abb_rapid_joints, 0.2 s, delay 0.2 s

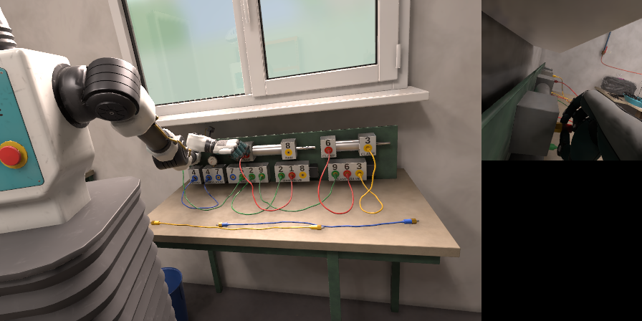R joints 49 4 30 -66 -96 132, 558 -444 143, 11 -63 -77, -54 -69 49, 0, tips 11 37 105, 18 57 108, 7 45 63, -10 44 55, -22 42 50. Torso joints 335. Base. Camera -563 -406 478, 96 -1 -29, -5 -99 -14
MoveAbsJ [49.3,3.7,29.8,-66.3,-96.2,131.9], vmax, fine, tool0;
g_MoveTo 0.0;
Set_thumb [11.0,36.9,105.1];
Set_index [18.4,57.3,108.2];
Set_middle [6.7,44.7,62.7];
Set_ring [-9.9,43.8,55.5];
Set_little [-22.4,41.9,50.5];
Set_torso [334.7];
Set_base [0.0,0.0,0.0];

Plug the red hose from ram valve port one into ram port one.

MoveAbsJ [56.5,3.8,16.9,-65.5,-94.8,139.3], vmax, fine, tool0;
Set_thumb [22.4,63.5,85.3];
Set_index [25.7,29.8,85.9];
Set_middle [6.6,45.2,62.4];
Set_ring [-9.9,43.9,55.4];
Set_little [-22.1,41.9,50.6];
Set_base [0.2,-0.1,0.0];
